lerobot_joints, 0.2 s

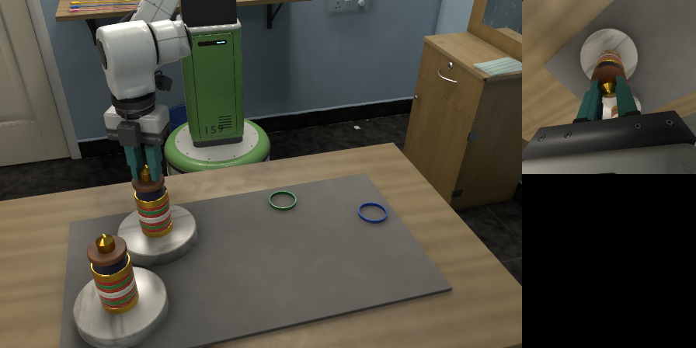R joints 74 38 -74 111 42 -117 40, 748 -214 172, 0 0 -100, 40 92 0, 24. Torso joints 538. Base. Camera 1478 -162 669, -79 17 -58, 21 98 -1
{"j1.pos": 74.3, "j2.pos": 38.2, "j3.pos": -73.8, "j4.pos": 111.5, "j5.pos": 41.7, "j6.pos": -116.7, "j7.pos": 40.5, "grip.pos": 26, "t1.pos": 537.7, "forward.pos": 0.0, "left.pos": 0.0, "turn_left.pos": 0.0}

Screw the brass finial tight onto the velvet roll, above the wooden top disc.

{"j1.pos": 74.2, "j2.pos": 38.3, "j3.pos": -73.7, "j4.pos": 111.3, "j5.pos": 41.8, "j6.pos": -116.5, "j7.pos": 62.0, "grip.pos": 0, "t1.pos": 537.6, "forward.pos": 0.1, "left.pos": 0.0, "turn_left.pos": 0.0}
